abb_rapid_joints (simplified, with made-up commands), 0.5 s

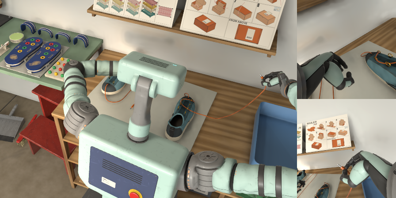R joints 86 112 -54 110 141 -44 60, 520 -302 420, 20 80 -57, 98 -21 4, 0, tips 15 31 90, 16 45 92, 5 38 52. L joints 79 63 -65 106 73 -64 97, 598 124 133, 2 -37 -93, -100 -4 0, 6, tips 15 -26 90, 15 -53 92, 5 -36 62. Torso joints 166. Base. Camera -447 -247 1123, 66 28 -70, 43 -90 5
T_ROB_R: MoveAbsJ [86.4,112.4,-54.2,109.6,141.1,-44.4,60.3], v10, fine, tool0;
T_ROB_R: g_MoveTo 0.0;
T_ROB_R: Set_thumb [14.9,31.4,90.5];
T_ROB_R: Set_index [15.6,45.4,91.9];
T_ROB_R: Set_middle [5.2,38.0,52.4];
T_ROB_L: MoveAbsJ [79.4,62.7,-65.0,106.2,73.2,-64.1,97.2], v10, fine, tool0;
T_ROB_L: g_MoveTo 5.6;
T_ROB_L: Set_thumb [14.7,-26.3,90.5];
T_ROB_L: Set_index [14.8,-52.8,91.9];
T_ROB_L: Set_middle [5.4,-36.2,62.4];
Set_torso [165.9];
Set_base [0.0,0.0,0.0];

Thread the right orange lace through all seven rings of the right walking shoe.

T_ROB_R: MoveAbsJ [88.4,104.4,-64.3,115.5,122.3,-51.8,69.0], v300, fine, tool0;
T_ROB_R: Set_thumb [17.0,46.1,81.8];
T_ROB_R: Set_index [19.5,30.6,80.2];
T_ROB_R: Set_middle [5.2,38.1,52.3];
T_ROB_L: MoveAbsJ [79.6,62.9,-64.9,106.4,73.4,-64.3,97.3], v10, fine, tool0;
T_ROB_L: g_MoveTo 6.1;
T_ROB_L: Set_thumb [14.9,-26.1,90.4];
T_ROB_L: Set_index [14.8,-52.8,91.8];
Set_torso [164.4];
Set_base [0.0,0.1,0.0];
